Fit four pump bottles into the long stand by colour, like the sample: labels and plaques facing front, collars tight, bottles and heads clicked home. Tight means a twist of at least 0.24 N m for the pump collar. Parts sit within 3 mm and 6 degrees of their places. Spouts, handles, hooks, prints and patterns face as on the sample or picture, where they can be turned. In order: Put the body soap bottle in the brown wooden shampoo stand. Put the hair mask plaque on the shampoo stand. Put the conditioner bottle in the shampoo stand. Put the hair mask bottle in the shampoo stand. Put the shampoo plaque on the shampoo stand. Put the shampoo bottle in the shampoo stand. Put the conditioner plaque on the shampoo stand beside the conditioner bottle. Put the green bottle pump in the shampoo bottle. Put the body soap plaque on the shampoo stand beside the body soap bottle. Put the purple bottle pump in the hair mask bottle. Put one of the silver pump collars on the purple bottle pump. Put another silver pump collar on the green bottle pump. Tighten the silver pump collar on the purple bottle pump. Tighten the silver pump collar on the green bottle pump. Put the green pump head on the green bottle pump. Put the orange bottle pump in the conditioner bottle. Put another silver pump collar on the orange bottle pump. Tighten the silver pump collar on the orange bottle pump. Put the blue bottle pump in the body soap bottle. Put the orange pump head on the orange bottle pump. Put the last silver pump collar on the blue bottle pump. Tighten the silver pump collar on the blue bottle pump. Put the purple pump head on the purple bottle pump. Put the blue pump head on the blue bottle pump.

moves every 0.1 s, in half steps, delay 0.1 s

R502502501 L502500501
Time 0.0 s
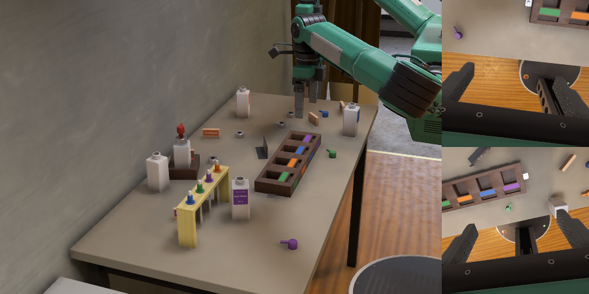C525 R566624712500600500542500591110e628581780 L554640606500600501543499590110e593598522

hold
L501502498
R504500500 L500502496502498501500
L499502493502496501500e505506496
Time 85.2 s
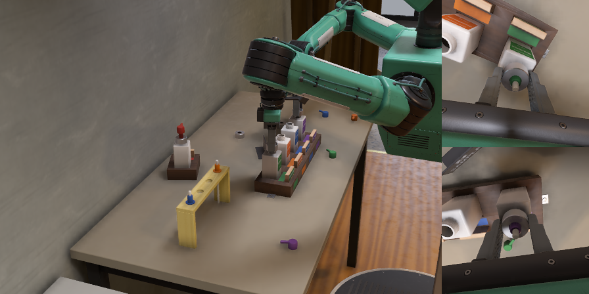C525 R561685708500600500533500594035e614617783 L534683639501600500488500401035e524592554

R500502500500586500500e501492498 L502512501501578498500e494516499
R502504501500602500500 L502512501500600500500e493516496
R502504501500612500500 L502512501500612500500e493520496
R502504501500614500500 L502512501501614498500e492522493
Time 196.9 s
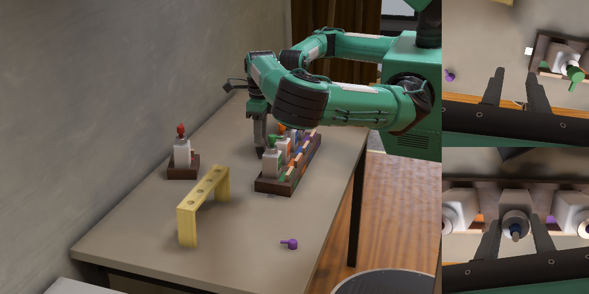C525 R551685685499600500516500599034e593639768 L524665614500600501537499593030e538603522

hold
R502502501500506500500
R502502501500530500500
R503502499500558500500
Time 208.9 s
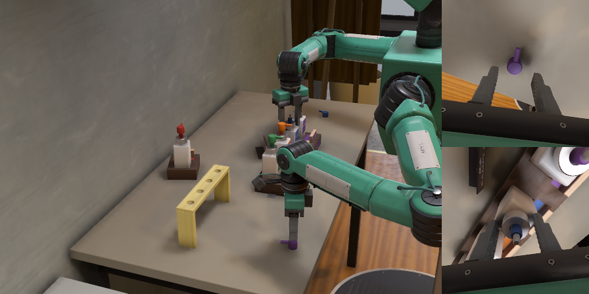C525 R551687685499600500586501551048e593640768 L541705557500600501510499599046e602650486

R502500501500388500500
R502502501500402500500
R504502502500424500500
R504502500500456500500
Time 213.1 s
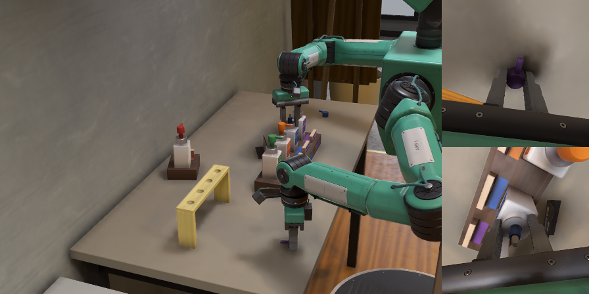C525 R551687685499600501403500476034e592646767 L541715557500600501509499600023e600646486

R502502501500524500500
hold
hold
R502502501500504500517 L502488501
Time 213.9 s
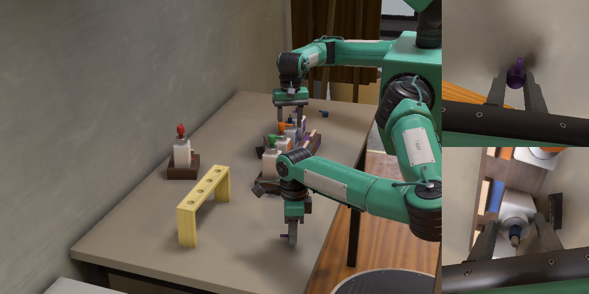C525 R551687685500600501400500491052e592647767 L540708558500600501505499600023e599646486

R502500501 L477392581500454500500e384464521
R502490501 L475392596500450500500e364444533
R502476501e498476504 L478398604500448500500
R504452502e498442508 L482404609500448500500
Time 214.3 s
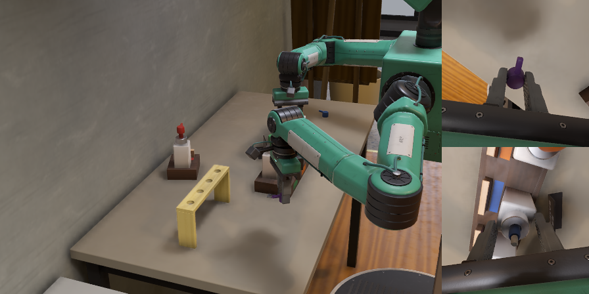C525 R551687685500600501400500491052e592646767 L535686574500600501475499597023e576640491

R505430507e501426510 L486410613502448501500
R514418524499496502500e518418521 L490424620502446501500e383404589
R526422544499492502500e539420537 L495438627503444499500e392408607
R538442573500486500500e564448555 L502460640503442499500e398414620
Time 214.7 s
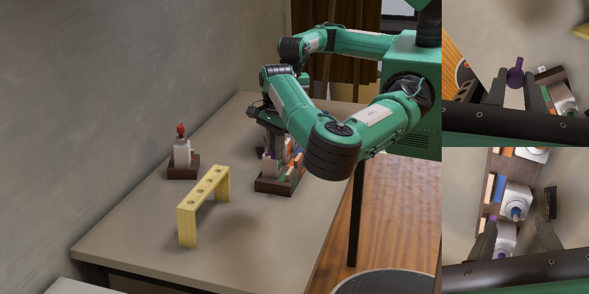C525 R552673687499600501400499490052e593632769 L532667597500600500440500580023e549620506

R548464592500482500500 L507476643502440501500e411416631
R555484605500478500500 L515492645502438501500e423424642
R557496613501478498494 L521498646502436501500e435432649
R557502613501478498500 L527500644502436501500e449440652
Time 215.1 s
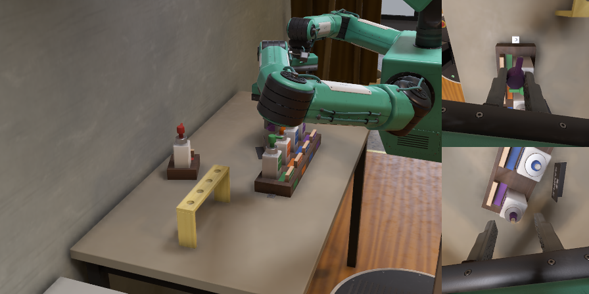C525 R561664705498600501402499478052e610626782 L533661626501600500412501548023e530602534

R557506613500478500500 L531502644502434501500e464446655
R558518611500478500500 L535502642502432501500e479452652
R558534611501478498500 L539502637502428501500e493456651
R555554605501478498500 L541504629504428502500e505462642
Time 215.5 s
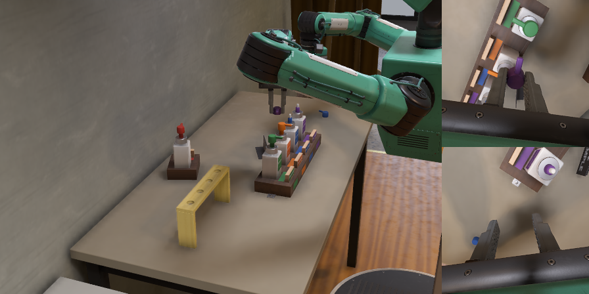C525 R573666729499600500407499462046e637630794 L540661657501600499400501502023e522590567

R550570600500480500500 L541508622504430502500e514468633
R549584595502480501500 L542514616502428501500e522474628
R545590588502482501500 L542522607502428501500e528480620
R545594586502482501500 L541530600502428501500e532488613
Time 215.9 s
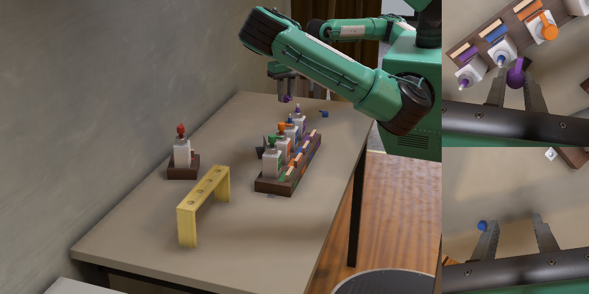C525 R584679751499600500414500449046e663635798 L549662683501600500412501452023e524583597

R543590585500482500500 L540534590503430499500e534494600
R542582582500484500500 L536532576503436499500
R540570574502486501500 L529526559502446501500
R528550554502488501500 L520518538502462501500
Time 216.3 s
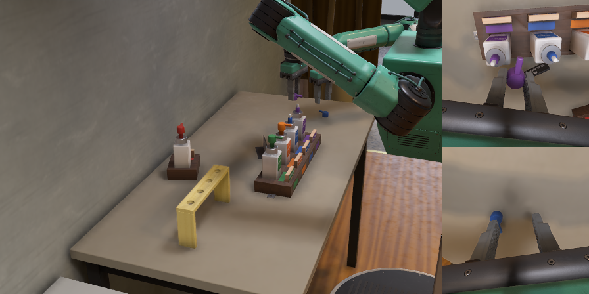C525 R593698769500600500421500438046e682638796 L558668703502600500447501415023e532581619

R519532533503492499500 L514512521502476501500
R507514513 L505506507
R504504502
R501500498
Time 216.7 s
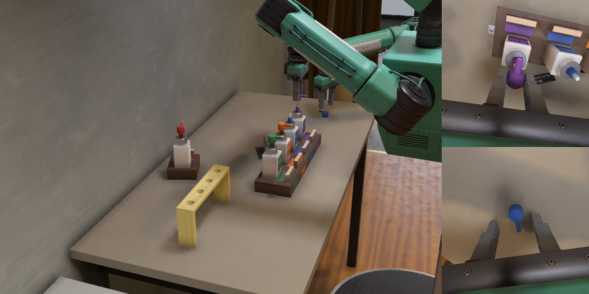C525 R597706778500600501425501433046e688638795 L561671709501600500465501407023e536581626

hold
L501500498
hold
R499500497 L500500496
R497498496 L498500495500498500500
hold
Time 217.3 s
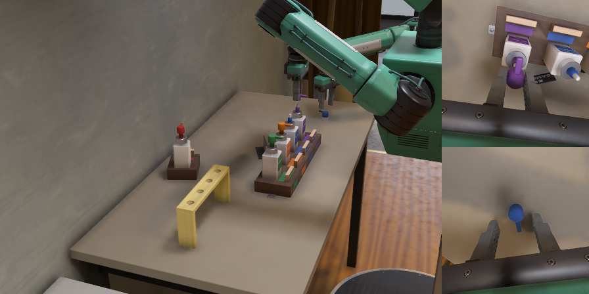C525 R597706778500600501425501434046e687638795 L561671709501600500465501406023e535581626

hold
hold
R502510496 L502504496500502500500
R502520496 L505508496
R501534498 L506508497
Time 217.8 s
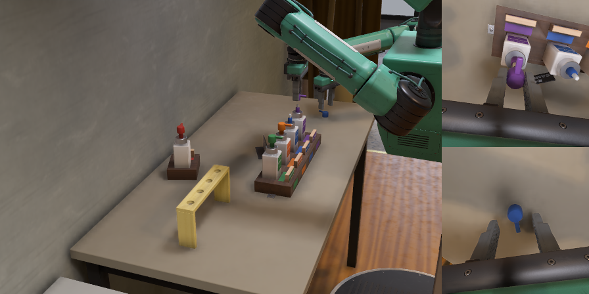C525 R597707778500600501425501434046e687638795 L561671708501600500464501407023e535581626

R501542498 L505508498500502500500
R502538496 L504508497
R501526498499500502460 L502510496
R501514498499500502460 L500512496
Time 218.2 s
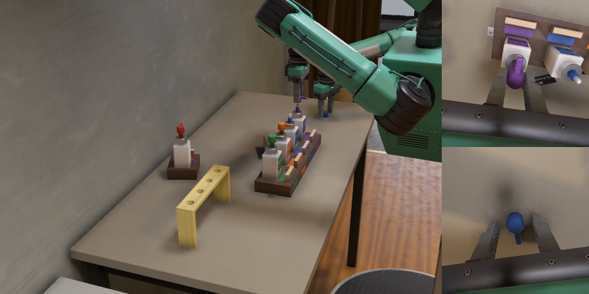C525 R597715778500600501425501434046e686640795 L562673708501600500464501407023e535582626

R501506498500500500460 L501514498
R501502498500500500476 L501516498
L501516498
L502518496
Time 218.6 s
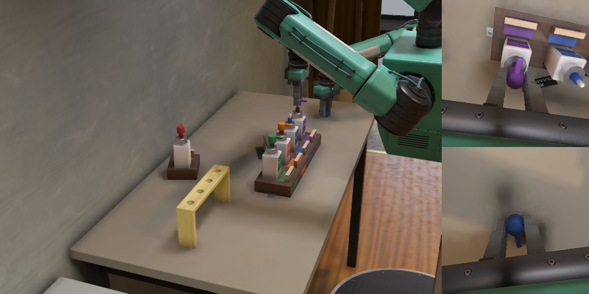C525 R597716778500600501425500433023e686640795 L562675708502600500464501407023e535583627

L502522496
L500526496
L500532496
L500538496
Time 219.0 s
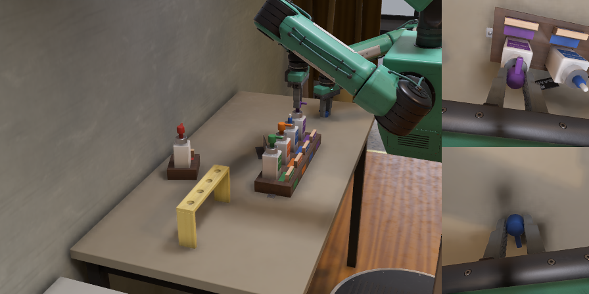C525 R597716778499600501425500434023e686640795 L562678708501600501464501407023e534584628

L500550496
R498502499 L500552496
hold
hold
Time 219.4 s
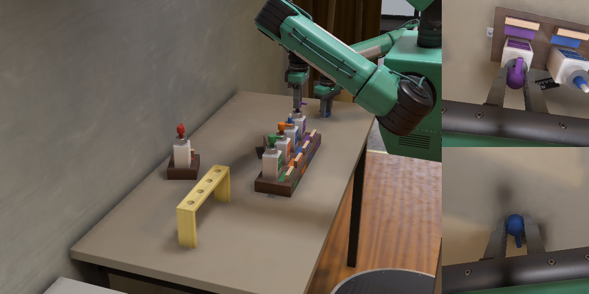C525 R598716777499600501425500433023e686640795 L562678709501600502464502407023e534584628

hold
L500528496
L500510496
L500502496
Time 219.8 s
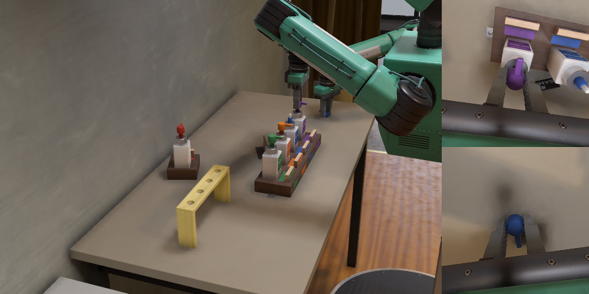C525 R597716777500600501425500433023e686640795 L562678709501600501464502407023e534585628

L500498496
hold
hold
R501494498 L500502496
R500486496 L500506496
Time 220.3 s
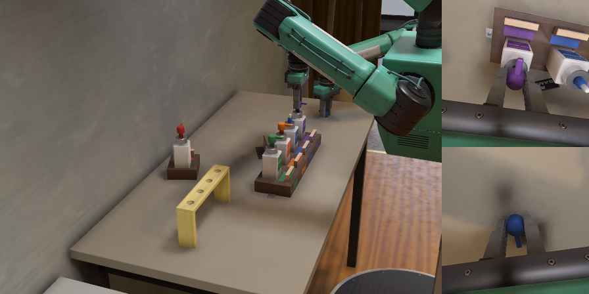C525 R597716778500600500425500434023e686640795 L562678708502600500464501407023e534585628

R497470489500492500500
R493454483501482498500 L500506496500500500518
R487436470501468498500
R478422456500454500500
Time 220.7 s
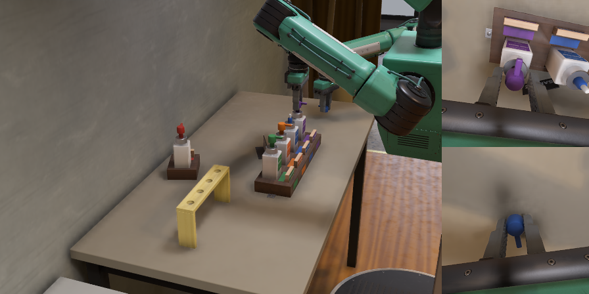C525 R596708775500600501431501427023e686639795 L562679708502600500464501407041e534585628

R475412445500442500500e461486509
R473406440500436500500
R473402440500434500500
R473406440500434500500 L501498498
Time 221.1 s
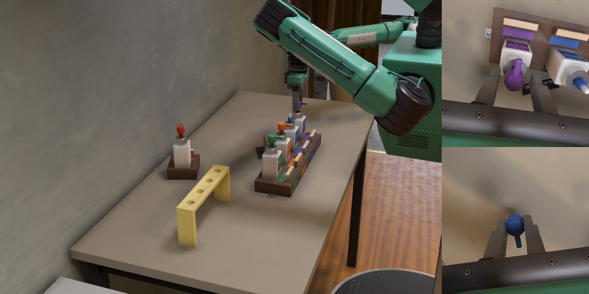C525 R590689764499600501468501405023e679637796 L562679708502600500464501407041e534585628

R469410435500430500500 L501488498
R467416430501426498500 L502474496
R465426426501422498500e411476500 L499450493e501492494
R468442426498422499500e412476495 L494432481e506464469
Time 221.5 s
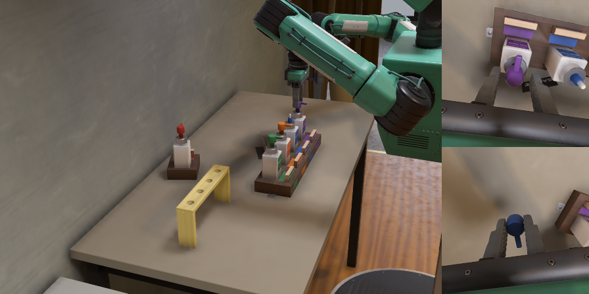C525 R584670751500600501520501402023e664634798 L562675708502600500463501407041e534584627

R466458425498420499500e413482492 L485434460
R466472425500418500500e412486486 L478450436
R463486425500418500500 L467476409
R464496424500420500500 L459494391
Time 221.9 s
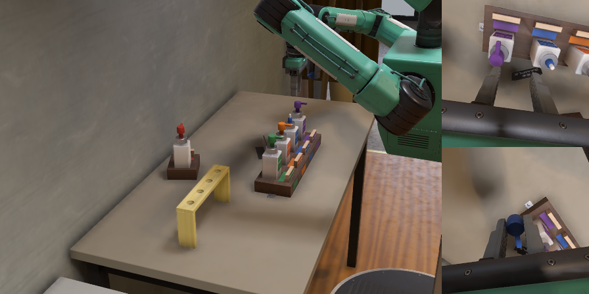C525 R575661734500600501576501435023e641629795 L557662696501600501464501407041e533576611

R466502425500420500500e424476477 L455502382
R467502427500420500500e427472474 L456506380
R467502427499420502500 L455508378
R467504427500420500500 L455508378
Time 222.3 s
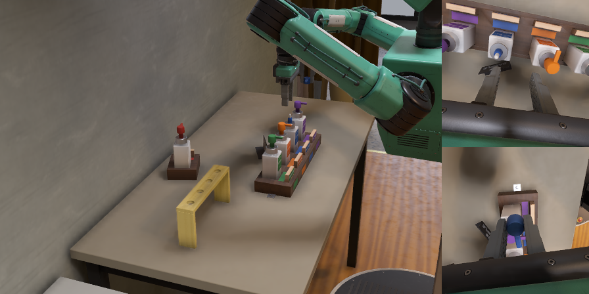C525 R569661721500600501598500481023e628625791 L548663674501600501463502407041e529575592

R465508426500420500500 L454508379e501516373
R466512425500418500500e425492457 L456508380
R467520427500420500500e434480458 L457506381
R468524428499420502500e439490458 L456506380
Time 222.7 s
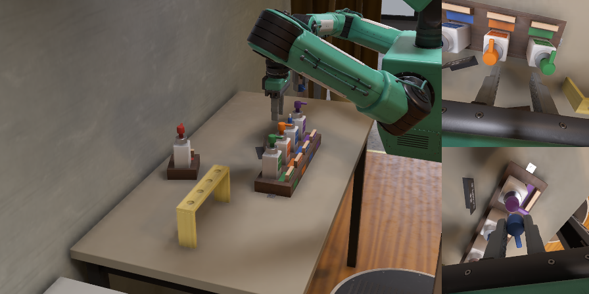C525 R561663705500600501592500540023e611626783 L538664649502600501463502407041e528579564

R467528430499422502500e438510455 L455506382
R468532433500424500500e437520452 L456506385e527574374
R472528442500436500500e449518456 L460504397e528578390
R480522453500448500500e462512466 L468504412
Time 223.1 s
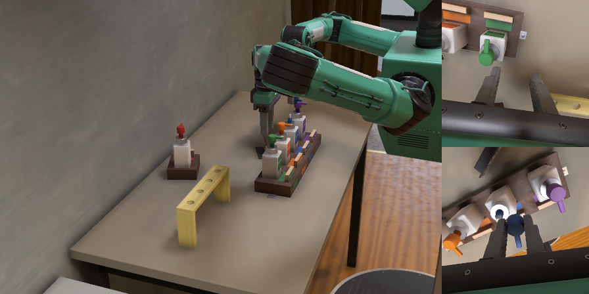C525 R554669691500600501556500583023e598626773 L528665625501600502463502407041e534590536

R488514471500464500500 L480502441
R495508484499480502500 L487502466e512530470
R498504495499492502500 L494500485e502518488
hold
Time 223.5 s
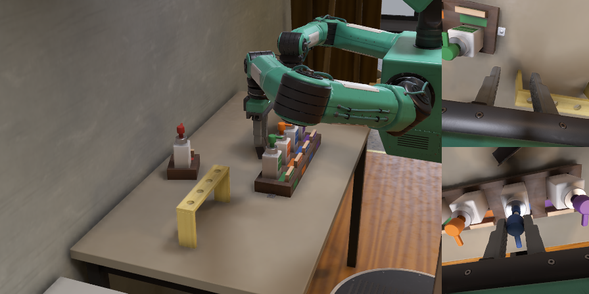C525 R551671685499600500536500593023e592628767 L524665613501600501463502407041e539601522

L502500501
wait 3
R504502502
L503502504
R504502502
